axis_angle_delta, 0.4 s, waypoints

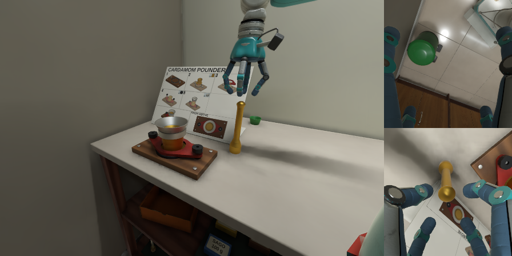R 374 -433 200, -1 4 -100, 92 38 0, 49, tips 0 -31 123, 32 0 123, 0 31 123, -31 0 123. L 352 319 320, 0 0 -100, 0 -100 0, 126, tips 0 73 123, 73 0 123, 0 -73 123, -73 0 123. Base. Head -40 23. Camera 148 -59 259, 71 -59 -39, -64 -77 0

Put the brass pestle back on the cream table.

right position: 0.0 0.0 2.5; rotation: 0.13 0.93 -0.33 0.2; gripper: 5.0; thumb: 0.0 -0.1 0.0; index: 0.1 0.0 0.0; middle: 0.0 0.0 0.0; ring: 0.0 0.0 0.0
left position: 0.0 0.0 0.0
